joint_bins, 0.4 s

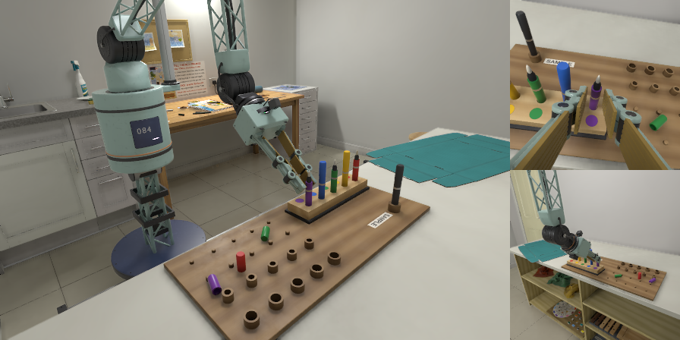R joints -8 55 120 9 -45 -1, 924 93 103, 76 0 -65, 0 -100 0, 28. Torso joints 227. Base. Camera 1399 -447 440, -72 58 -39, 64 76 -5

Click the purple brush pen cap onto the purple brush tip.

128 120 130 129 134 127 41 128 128 128 128
